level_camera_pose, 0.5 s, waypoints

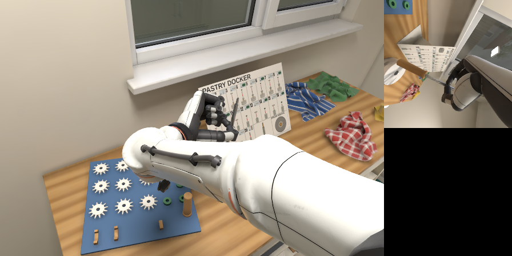R 131 433 525, 93 24 28, -29 0 96, 0, tips 25 53 154, 26 76 156, 9 64 90, -15 60 80, -31 60 72. Base. Camera 725, 3 65 76, 100 -4 0
R533608381593524528471500596000t500500500i500500500m500500500r500500500l500500500 B500500500

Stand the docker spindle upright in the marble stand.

R563618396592524529469501595000t501506497i501494497l501499501
